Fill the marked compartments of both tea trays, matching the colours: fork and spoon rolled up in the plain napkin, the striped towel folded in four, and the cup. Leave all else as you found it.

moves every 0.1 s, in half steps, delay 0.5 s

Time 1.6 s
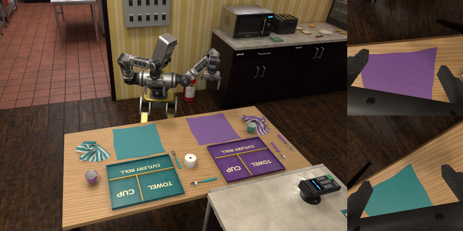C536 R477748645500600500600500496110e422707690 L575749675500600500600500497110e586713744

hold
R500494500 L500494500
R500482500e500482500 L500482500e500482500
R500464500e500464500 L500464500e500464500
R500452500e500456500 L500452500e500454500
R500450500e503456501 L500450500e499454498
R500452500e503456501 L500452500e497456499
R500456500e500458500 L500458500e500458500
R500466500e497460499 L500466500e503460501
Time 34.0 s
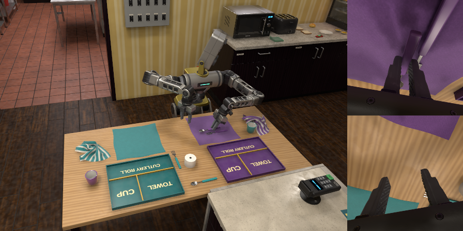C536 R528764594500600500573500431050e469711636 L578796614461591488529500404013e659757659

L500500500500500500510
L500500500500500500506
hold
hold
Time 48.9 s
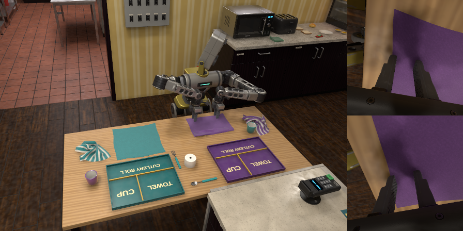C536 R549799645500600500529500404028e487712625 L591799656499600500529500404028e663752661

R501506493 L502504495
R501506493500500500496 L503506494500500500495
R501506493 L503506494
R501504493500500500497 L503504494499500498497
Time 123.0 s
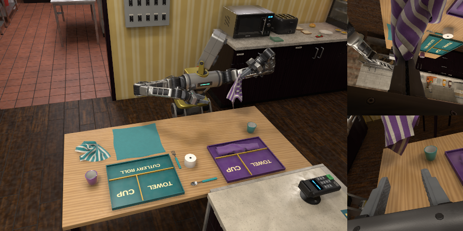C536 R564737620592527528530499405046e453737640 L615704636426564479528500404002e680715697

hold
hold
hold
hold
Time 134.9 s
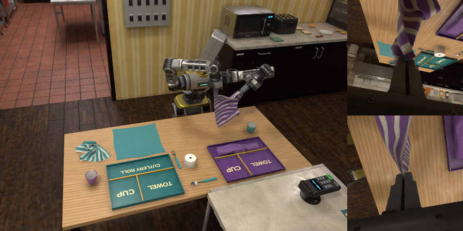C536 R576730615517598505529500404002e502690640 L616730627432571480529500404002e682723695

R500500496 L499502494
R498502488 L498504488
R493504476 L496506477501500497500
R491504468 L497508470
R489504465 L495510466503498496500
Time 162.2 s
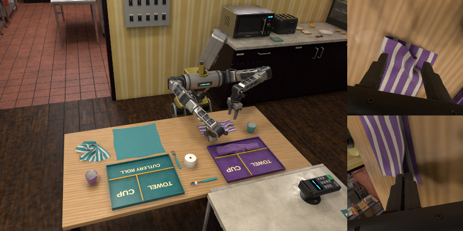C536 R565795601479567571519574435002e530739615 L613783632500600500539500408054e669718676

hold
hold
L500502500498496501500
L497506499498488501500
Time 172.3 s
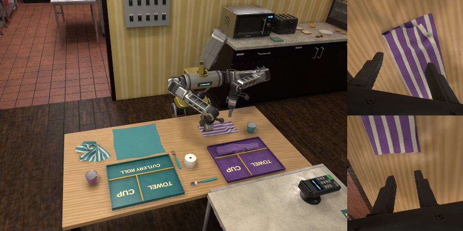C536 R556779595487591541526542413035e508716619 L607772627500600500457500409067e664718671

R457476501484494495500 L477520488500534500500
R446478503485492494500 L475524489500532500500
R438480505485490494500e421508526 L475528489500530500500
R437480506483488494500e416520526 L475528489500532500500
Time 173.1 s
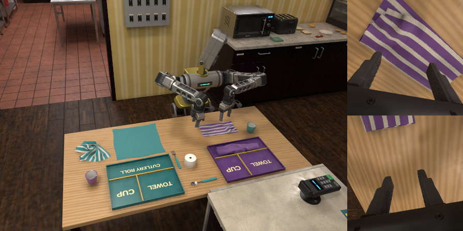C536 R541769595494598517533518407040e484709629 L597779622500600500421500439072e656723662

R474490503494496497500 L490512494500514500500
R488496502 L496506497
hold
L500500500
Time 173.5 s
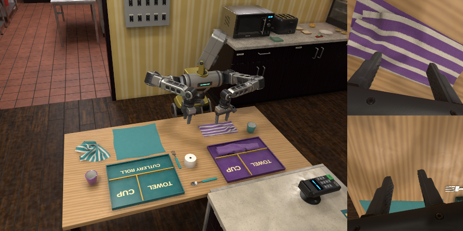C536 R528764596498600504542505409040e468713636 L592785620500600500409500459072e653727658

hold
hold
L500504500
L500510500
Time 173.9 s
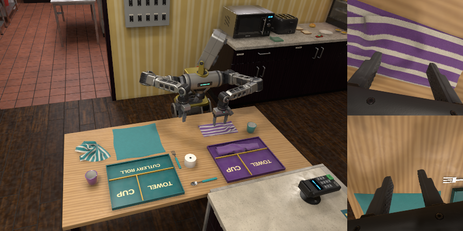C536 R523763596500600500544500410040e464714638 L590788619500600500406500467072e651728657

L499518503
L499524503
R500500500500498500500 L498528501
L498528501
L499526503e499504498
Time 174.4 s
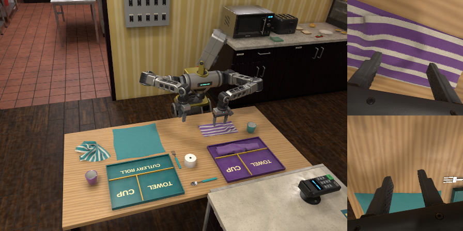C536 R523763596500600500544500410040e464714638 L590789619500600500406500467072e651729656

L498520501
L500514500
L500508500
L500504500
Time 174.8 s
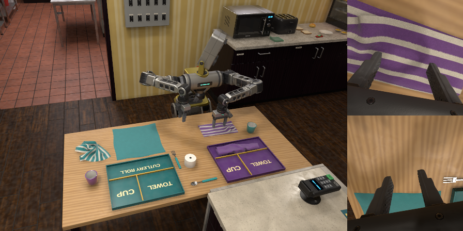C536 R523763596500600500545500411040e464714638 L590794619500600500406500467072e652732656

hold
hold
hold
hold
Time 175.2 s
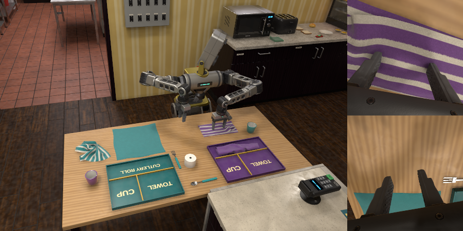C536 R523763596500600500545500411040e464714638 L590798619500600500406500467072e651732655

L500502500
L500504500
L500504500
L500504500
L500506500
hold
L500506500500500500495
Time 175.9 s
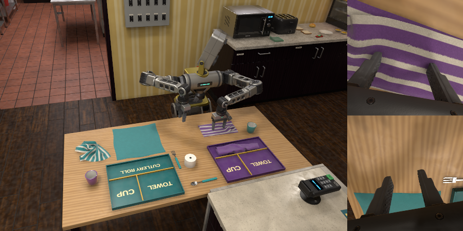C536 R523763596500600500545500411040e464714638 L590798619500600500406500467072e651733655

hold
L500508500500500500495
hold
L500506500
hold
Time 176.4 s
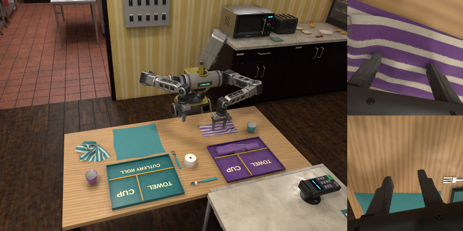C536 R523763596500600500545500411040e464714638 L590798619500600499406500467067e651733655

L500506500500500500495
hold
L501506502500500500495
hold
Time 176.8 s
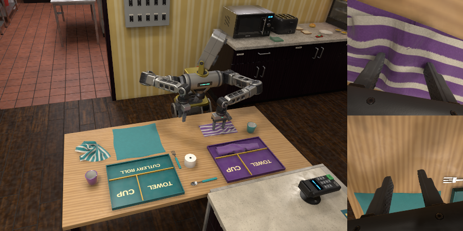C536 R523763596500600500545500411040e464714638 L589798619500600499406500467063e651733655

hold
hold
L500506500502500499495
hold
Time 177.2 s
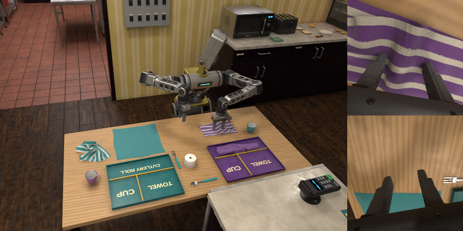C536 R523763596500600500545500411040e464714638 L589798619500600499406500467053e651733655

L501506502500500500496
hold
hold
hold
L502508499502500499495
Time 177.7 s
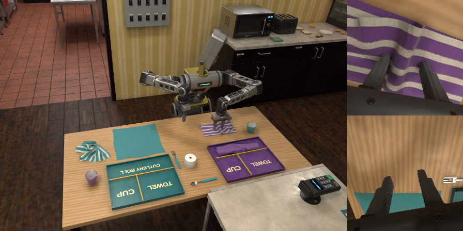C536 R523763596500600500545500411040e464714638 L589798619500600499406500467044e651733655

hold
L501506502500500500495
hold
hold
hold
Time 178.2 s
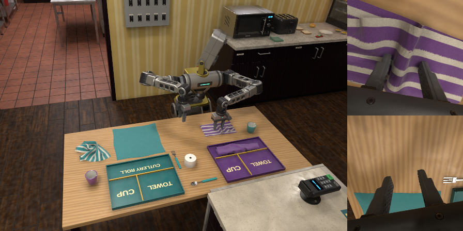C536 R523763596500600500545500411040e464714638 L589798619500600499406500467040e651733655

L500506500502500499495
hold
L501506502500500500496
hold
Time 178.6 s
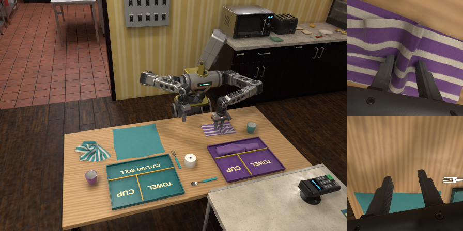C536 R523763596500600500545500411040e464714638 L589798619500600499406500467035e651733655

hold
hold
L500508500502500499495
hold
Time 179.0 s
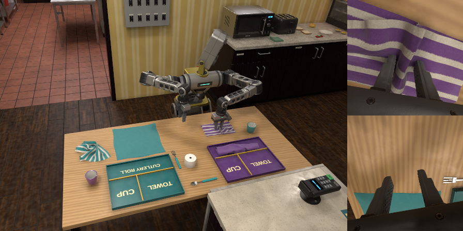C536 R523763596500600500545500411040e464714638 L589798619500600499406500467026e651733655

L501506502501500502495
hold
L503508501
hold
L503506501502500499495
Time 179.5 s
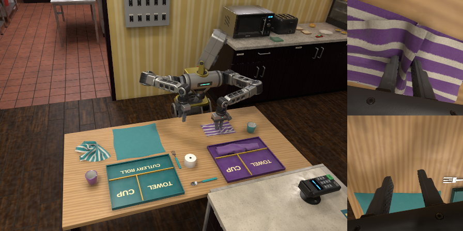C536 R523763596500600500545500411040e464714638 L589798619500600499406500467022e651733655

hold
L500506500500500500497
hold
L500508500
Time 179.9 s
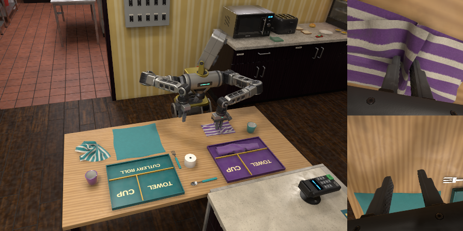C536 R523763596500600500545500411040e464714638 L589798619499600499406499467017e652733655

hold
L500506500502500499497
hold
L500508500500500500497
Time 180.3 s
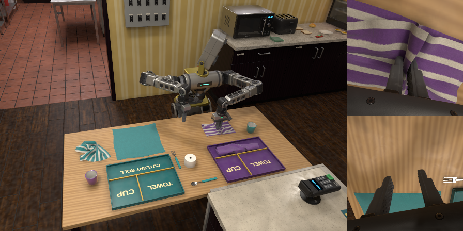C536 R523763596500600500545500411040e464714638 L590798619500600499406499467009e652733655

hold
hold
L501506502500500500504
hold
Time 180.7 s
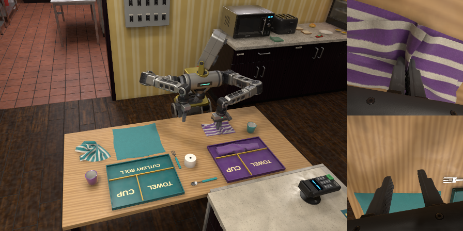C536 R523763596500600500545500411040e464714638 L589798619500600500406500467003e651733655

hold
hold
hold
L500502500
L500496500502500499500
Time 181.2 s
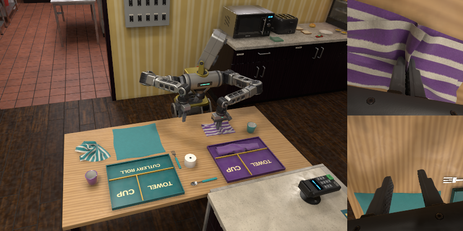C536 R523763596500600500545500411040e464714638 L590798619500600499406499467003e652733655

L500484500
L502472499
L502466499
L502464499
L500464500
L502464499502498499500
L503462498502494499500
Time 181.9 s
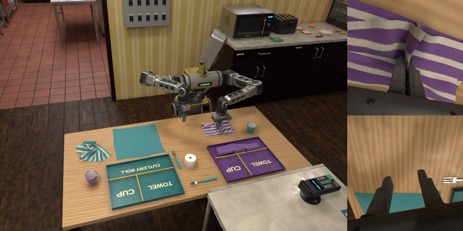C536 R523763596500600500545500411040e464714638 L589796619500600500406500467003e651732655

L507460496500490500500e499476507
L510456494500486500500e501474511
L512454493500482500500e500476509
L511456491500478500500e500478509
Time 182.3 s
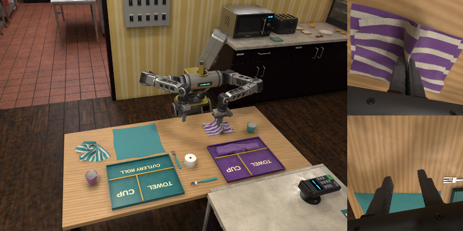C536 R523763596500600500545500411040e464714638 L590787619500600500406500467003e651728656

L513456490500478500500
L513456490500478500500
L515458489500476500500
L515470487498474501500
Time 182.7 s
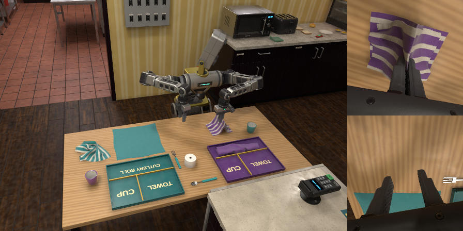C536 R523763596500600500545500411040e464714638 L592779618500600500409500459003e651723658

L516480484494472501500
L518490483492470502500
L520494482490470503500e512490514
L521496481490470503500
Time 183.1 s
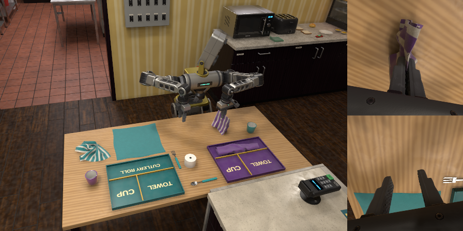C536 R523763596500600500545500411040e464714638 L594769616500600500417500444003e651719660

L519496480490468503500
L519498480490468503500
L521498479490468503500
L521496481490468503500
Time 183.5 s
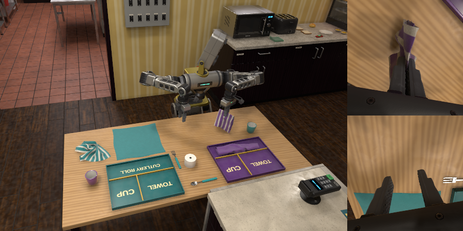C536 R523763596500600500545500411040e464714638 L598766613499600496431496428003e653717662

L521496481490468503500
L520496482490468503500
L520498482490468503500e505490509
L521498481490468503500
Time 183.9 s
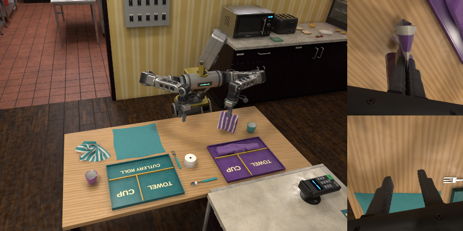C536 R523763596500600500545500411040e464714638 L603765608498599488450489414003e656717664

L521496481490468503500
L521496481490468503500
L521496481492468502500
L521496481492470502500
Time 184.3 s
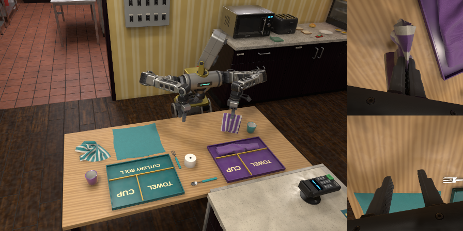C536 R523763596500600500545500411040e464714638 L607764604500598481473482406003e658716666

L521496481490470503500
L522496483490470503500
L519496485492472502500e498490505
L514498488494478501500
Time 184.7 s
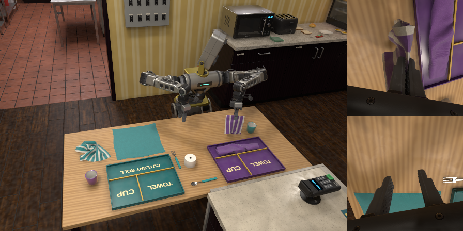C536 R523763596500600500545500411040e464714638 L613763600503597474500474403003e659715668

L508498493496486500500
L504498495
L502500499
hold
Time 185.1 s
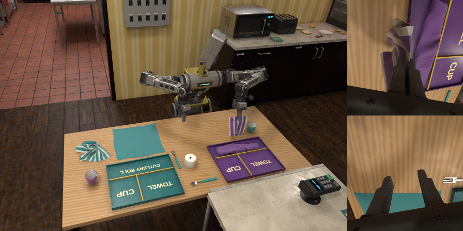C536 R523763596500600500545500411040e464714638 L617763596507595469519469407003e659714668

hold
hold
hold
hold
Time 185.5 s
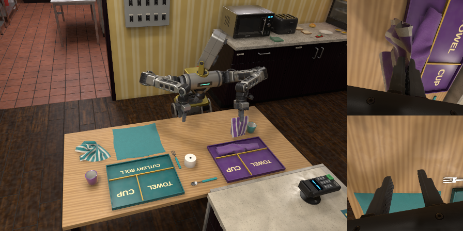C536 R523763596500600500545500411040e464714638 L618762595510594468527466410003e659714668

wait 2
L504500491496498500500
L511500478490498499500
L519502460484500495500
L526502444477500492500
L531502437473500492500
L532500434471500493500e501508497
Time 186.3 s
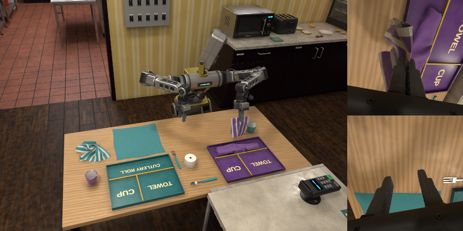C536 R523763596500600500545500411040e464714638 L619762594510594467527465410003e659714668

L532500434470500492500e498504497
L532498434470500492500
L531500432470500492500
L531502432470500492500
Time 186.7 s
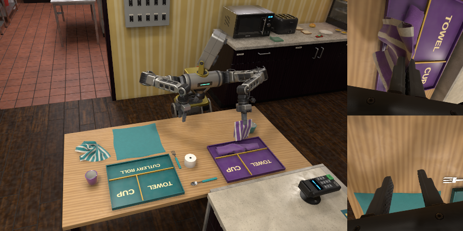C536 R523763596500600500545500411040e464714638 L624763583514587453525451417003e659716667

L528502436473500492500
L527504437475500493500
L524506436477500492500
L520508438478500494500e480522477
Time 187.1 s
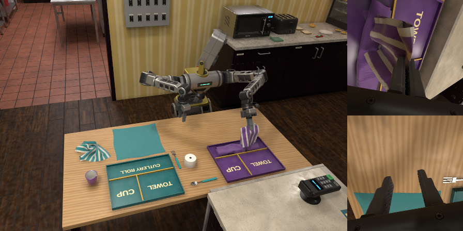C536 R523763596500600500545500411040e464714638 L631763569519574435522433429003e659719666

L520510438478500494500
L520510438478500494500
L521512440479500496500
L520510441481500495500
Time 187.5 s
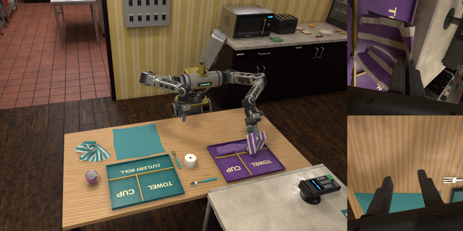C536 R523763596500600500545500411040e464714638 L638764553523558422517419444003e657724661

L520510441481500495500
L517510445481500495500
L513514458486500496500
L509520475
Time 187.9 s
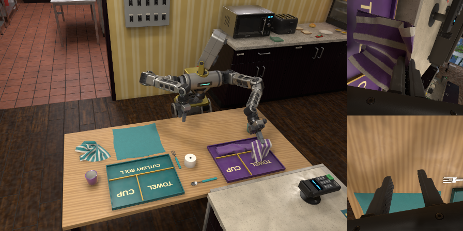C536 R523763596500600500545500411040e464714638 L642766541525546415514411456003e652731656

L503524494501498502500
L498528508508498502500
L495530519514500504500
L492530523516500505500
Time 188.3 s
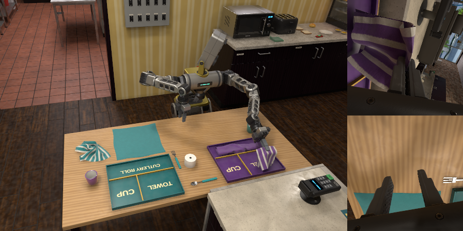C536 R523763596500600500545500411040e464714638 L645769530526535410510406467003e643740650

L493528525517500506500e511488503
L491528525519500505500
L492526527519500505500
L492526527519500505500
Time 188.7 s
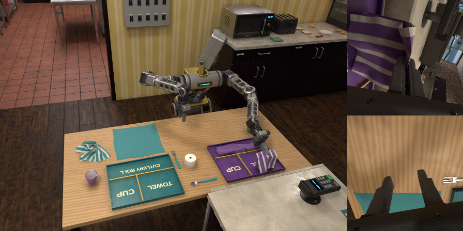C536 R523763596500600500545500411040e464714638 L645775531526540412512408462003e643742650

L493528525517500506500
L493528525516500505500
L493528525516500505500
L493526525516500505500
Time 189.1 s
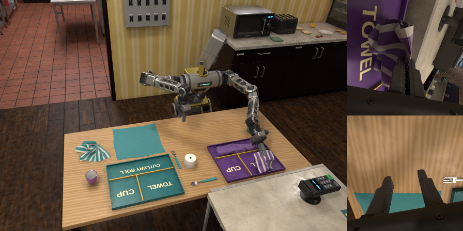C536 R523763596500600500545500411040e464714638 L643781537524552418515415450003e646740651

L494526522516500505500
L495524519514500504500
L495522516511500503500
L496518514
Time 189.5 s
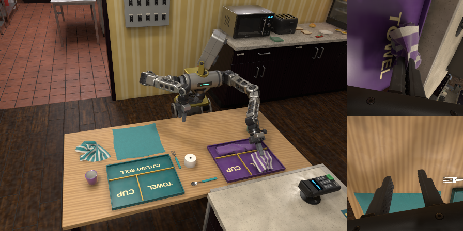C536 R523763596500600500545500411040e464714638 L642787542522563425519422440003e648740652

L499512510504500503500
L498508505503500501500
hold
L498502501
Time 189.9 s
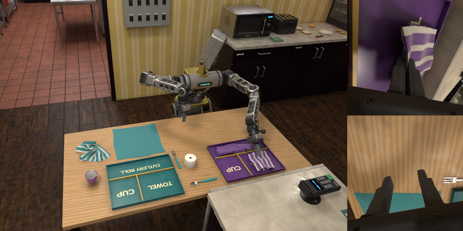C536 R523763596500600500545500411040e464714638 L641792546520570432521429433003e648741652

hold
hold
hold
L500500500500500500514
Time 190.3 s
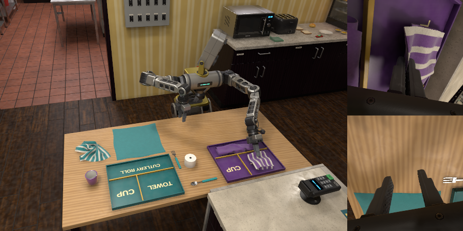C536 R523763596500600500545500411040e464714638 L640794548520572433521430431003e649742653

hold
hold
hold
hold
hold
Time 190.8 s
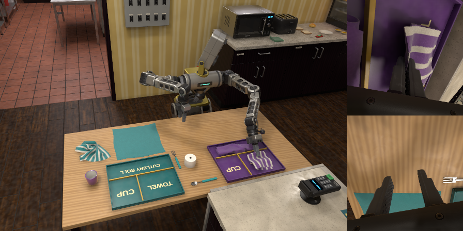C536 R523763596500600500545500411040e464714638 L640794548520572433521430431015e649742653

L499498503
L498494505
L497488511
L496486514e511482508
L495484516e511480508
L495482519e512478509
L495480519503500501500
